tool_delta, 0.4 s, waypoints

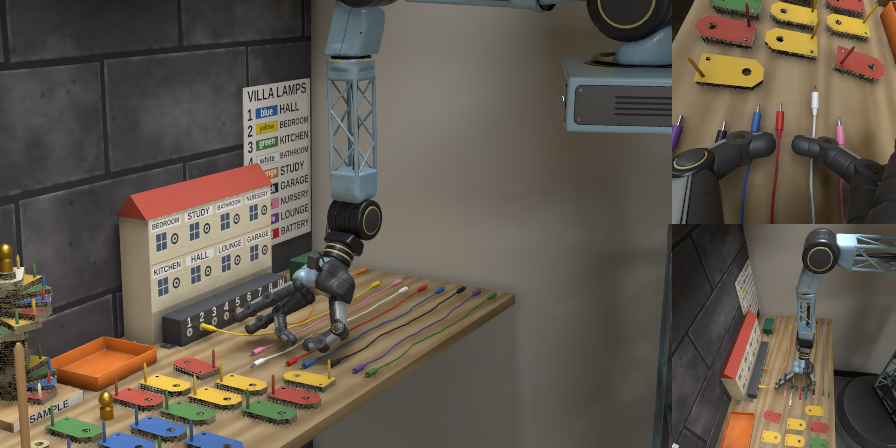R -70 681 1875, -39 76 -52, -87 -11 48, 16, tips 0 -21 158, 30 125 156, 0 18 160, -30 125 156. Base. Camera 709, 0 23 97, 100 0 0

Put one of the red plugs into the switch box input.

R506498528499500501501t500500500i500500500m500500500r500500500 B500500500
